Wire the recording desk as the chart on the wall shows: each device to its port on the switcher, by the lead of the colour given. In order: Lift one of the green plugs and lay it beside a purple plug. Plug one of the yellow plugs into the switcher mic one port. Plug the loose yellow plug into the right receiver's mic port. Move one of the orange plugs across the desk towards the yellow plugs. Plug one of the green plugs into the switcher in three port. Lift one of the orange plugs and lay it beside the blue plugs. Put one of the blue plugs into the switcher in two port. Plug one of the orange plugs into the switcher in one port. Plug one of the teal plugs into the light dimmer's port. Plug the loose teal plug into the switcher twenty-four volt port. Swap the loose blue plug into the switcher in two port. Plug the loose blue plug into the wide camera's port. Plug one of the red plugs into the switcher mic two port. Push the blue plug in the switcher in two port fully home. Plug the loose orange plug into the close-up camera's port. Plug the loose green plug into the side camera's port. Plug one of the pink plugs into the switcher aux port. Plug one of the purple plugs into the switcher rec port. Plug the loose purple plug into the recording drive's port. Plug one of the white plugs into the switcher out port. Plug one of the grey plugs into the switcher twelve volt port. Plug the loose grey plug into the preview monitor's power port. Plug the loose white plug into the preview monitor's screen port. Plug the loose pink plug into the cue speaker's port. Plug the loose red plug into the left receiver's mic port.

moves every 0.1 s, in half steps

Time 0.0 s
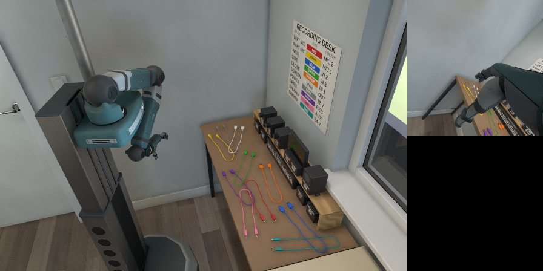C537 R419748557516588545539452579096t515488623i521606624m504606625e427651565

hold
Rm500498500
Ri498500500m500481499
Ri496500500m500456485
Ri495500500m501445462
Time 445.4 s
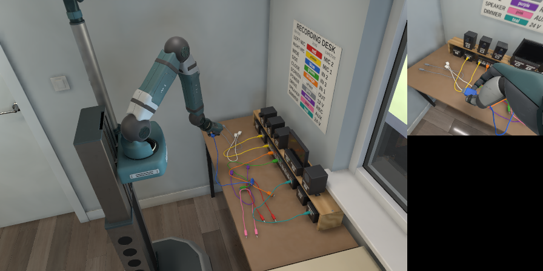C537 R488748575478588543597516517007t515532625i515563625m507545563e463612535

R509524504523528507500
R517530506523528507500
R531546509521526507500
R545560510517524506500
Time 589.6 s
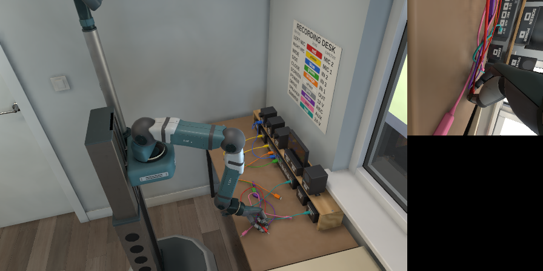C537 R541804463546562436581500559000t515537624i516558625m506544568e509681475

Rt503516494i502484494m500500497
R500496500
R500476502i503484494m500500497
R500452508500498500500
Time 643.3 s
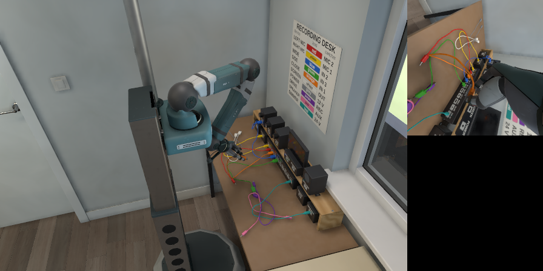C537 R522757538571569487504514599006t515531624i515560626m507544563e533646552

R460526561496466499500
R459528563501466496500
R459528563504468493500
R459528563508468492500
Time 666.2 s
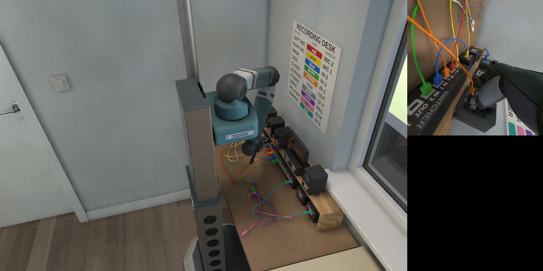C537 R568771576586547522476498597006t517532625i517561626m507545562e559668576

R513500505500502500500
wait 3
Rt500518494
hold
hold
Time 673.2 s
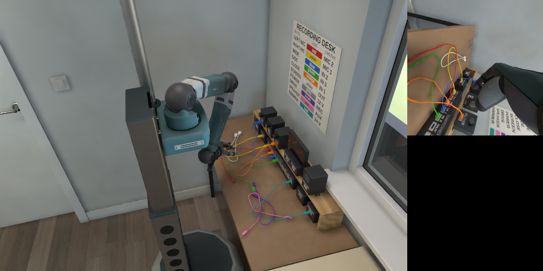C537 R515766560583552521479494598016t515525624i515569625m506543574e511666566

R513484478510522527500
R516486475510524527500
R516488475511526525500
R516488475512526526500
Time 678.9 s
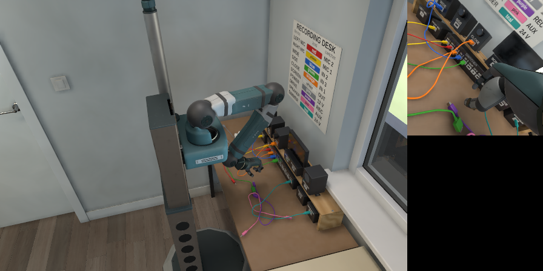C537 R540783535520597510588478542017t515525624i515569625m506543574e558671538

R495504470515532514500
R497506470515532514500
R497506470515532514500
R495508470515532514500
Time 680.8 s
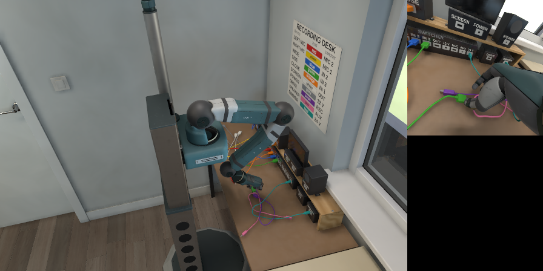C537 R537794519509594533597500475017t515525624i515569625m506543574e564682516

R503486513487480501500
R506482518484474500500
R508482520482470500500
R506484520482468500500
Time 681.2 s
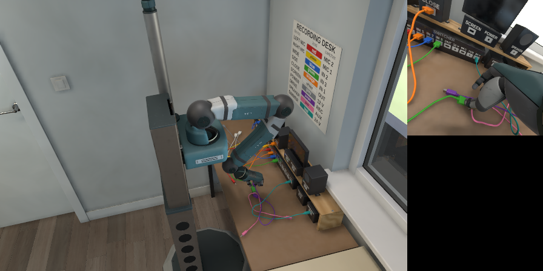C537 R538791522503597524600498493017t515525624i515569625m506543574e564674521

R504488519482468500500
R505492522482468500500
R505494522482468498500
R505498522484468498500
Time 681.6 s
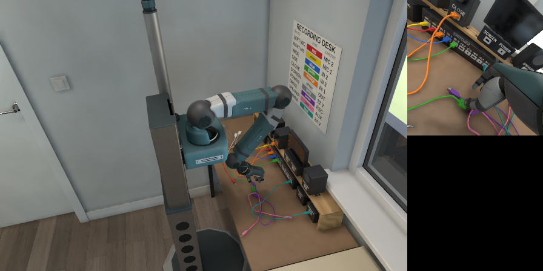C537 R539789526500599511599498517017t515525624i515569625m506543574e562667528

R504500519484470498500
R505502515486474499500
R503500513490482500500
R500500508496490501500
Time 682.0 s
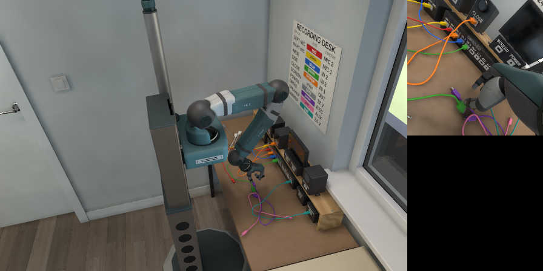C537 R540790529500600501594500535017t515525624i515569625m506543574e561664532

hold
R500500500
hold
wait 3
R496516493500502500500t500503500i500497500
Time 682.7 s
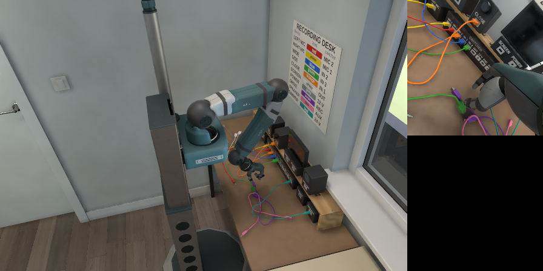C537 R540790529500600500593500536017t515525624i515569625m506543574e560663533

R491532486500504500500t501506499i501495499m500500497
R488538481500506500500t500503500i500498500m499500500
R490536481500506500500t500499500i500501500m500500501
R491532486500504500500
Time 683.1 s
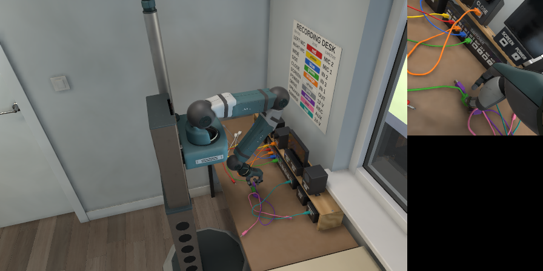C537 R538797526500600500595500532012t515528624i515566625m506543574e561673530

R494526492
R497522495500502500500
R500518498
R500510498
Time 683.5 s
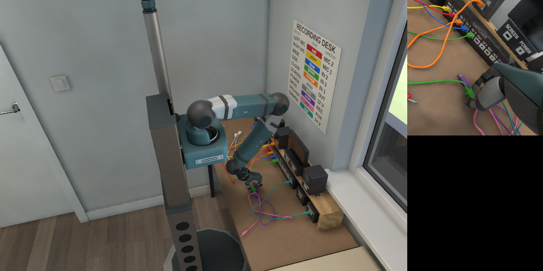C537 R537802525500600500595500531014t515526624i515568625m507543574e561678529

hold
hold
Rt500504500i500496500
hold
Rt500504500i500496500
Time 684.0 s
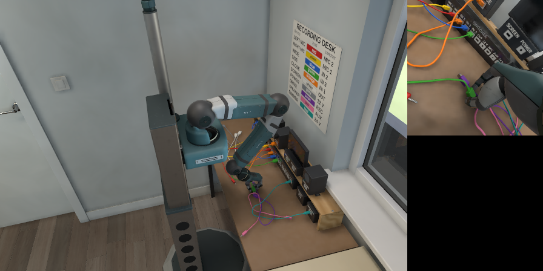C537 R537802524500600500595500531011t515528624i515565625m507543574e561678528

Rt500499500i500495500
Ri500494500
Ri501494500
Ri501493500
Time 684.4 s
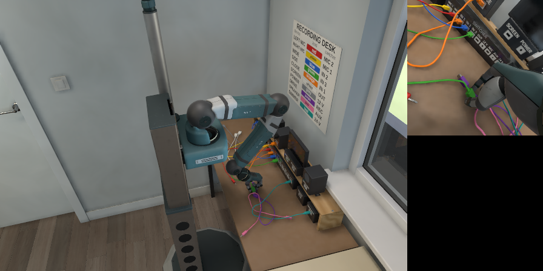C537 R537802524500600500595500531012t515526624i515562626m507543574e561678528

Ri501492499
Ri501491499
Ri501490499
Rt500506499i501492498m500500499
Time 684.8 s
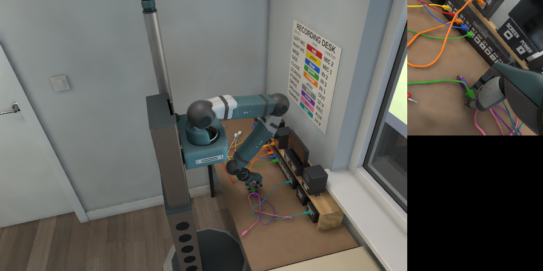C537 R537802524500600500595500531011t515525625i516558627m507543574e561678528

Rt501509499i502490497m500500497
Rt501511498
Ri501493497m500500497
Rm500500497
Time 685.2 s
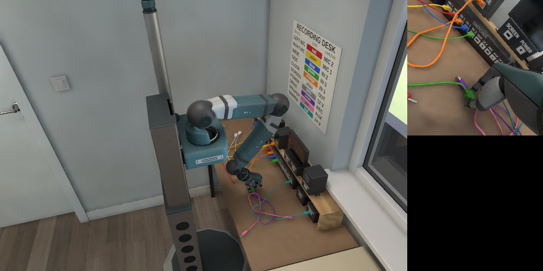C537 R537802524500600500595500531010t515523625i517553626m507543571e561678528

Rt501511498i501495498m500500497
hold
R498500501
R489502502500498500500
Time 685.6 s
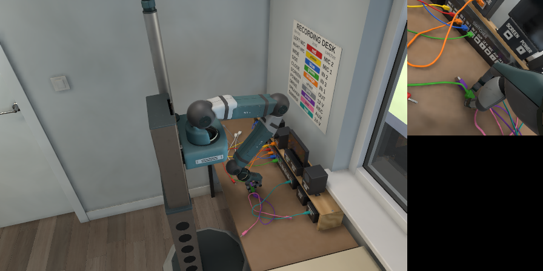C537 R537802525500600500595500531010t514523625i517553626m507543568e561678529

R481504504500494500500
R474506504500494500500
R474506504498492500500
R481506504493484496500
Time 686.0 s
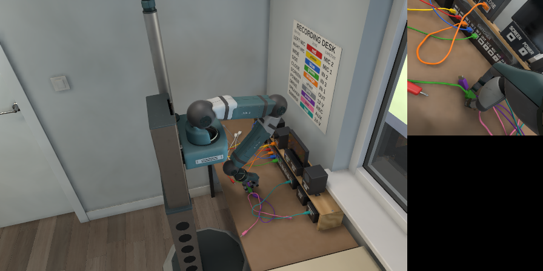C537 R533803525500600499593500535010t513524625i517554626m507543568e560681531

R489506504487476493500
R493504504483470492500
R493506504483468492500t502512498i500493498m500501499
R493506503482468490500
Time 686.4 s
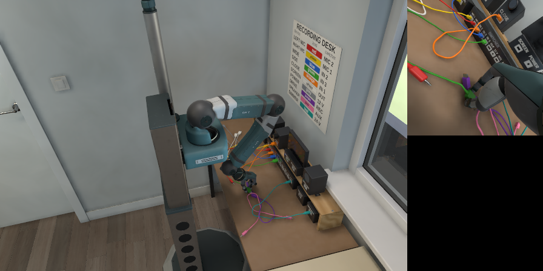C537 R531803526507599490585500553010t514524625i517554626m507544568e558683535

R495506503482468488500
R495506503482468488500t502512498m500500499
R495506503485468486500
R495506503485468484500
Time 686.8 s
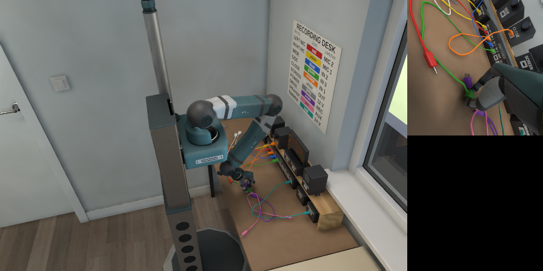C537 R531803526520596481570500571010t514524625i516555626m507544567e556685538

R497508503486470482500
R497508503486470482500
R499508506486470480500
R499508506487470478500
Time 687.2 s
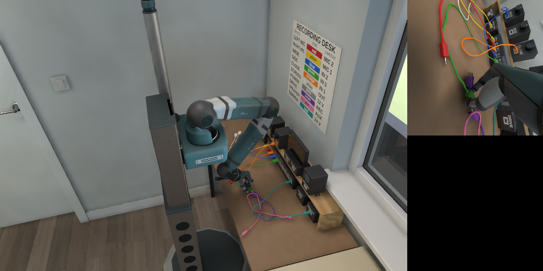C537 R531803526537590477553499585010t514524625i516554626m507544567e553690541

R497508505487470476500
R497510503487472476500
R497510503488474474500
R497512503488474473500
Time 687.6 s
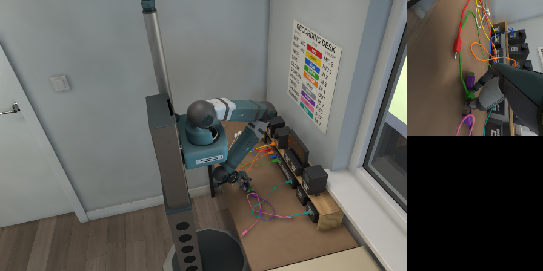C537 R531802528556580479535499594011t514523625i516553626m507544567e549697543

R498514501489476469500
R496516501489478467500
R498516501491480469500
R498516500492488482500
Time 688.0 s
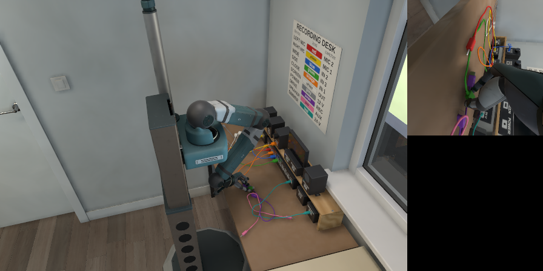C537 R531802528575564486520499598011t513523625i516553626m507544567e544706544

hold
hold
Rt503515497i502491497
Rt503521495i503486494
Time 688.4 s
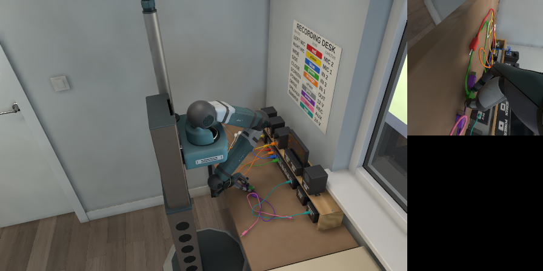C537 R531802528577562486518499598011t513523625i516553626m507544567e543707544

Rt504527493i504480492m500500498
Rm500500497
Ri504481492
Rm500501498
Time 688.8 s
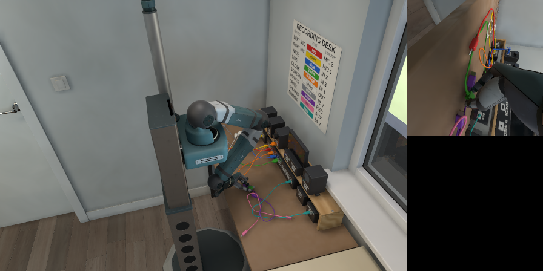C537 R531802528577562487518499598010t512524625i516552626m507544565e543707544

hold
hold
hold
R503512507498498501500t504525494i503482493
R505512514498496501500t504522495i503486494
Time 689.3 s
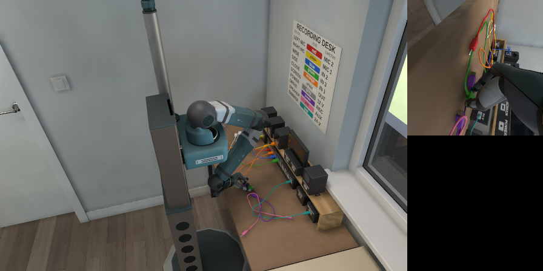C537 R531802529577563487518499598010t512524625i516552626m507545563e543707544

R505514512498496501500t504520495i502487495
R505520505t505520496i501490496
Rt505519497i501490497
Rt506518497i502491497
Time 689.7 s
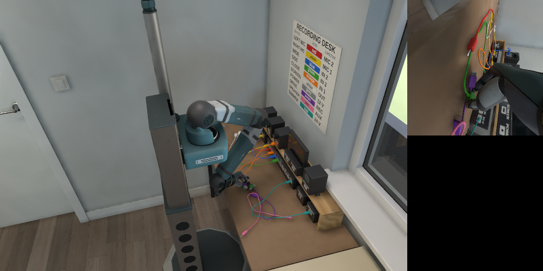C537 R532802531577563488516499599011t509524625i516553626m507545563e543706546

Rt507516497
Rt507515497
R495516495i502490497m500500501
hold
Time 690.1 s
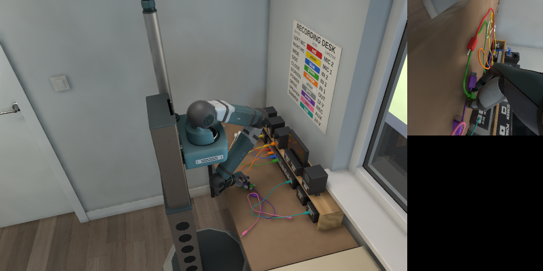C537 R533803531577563488516499599011t509524625i516554626m507545563e543706546

Rm500499502
Rt507514498
hold
Rt507516497i502487496m500500501
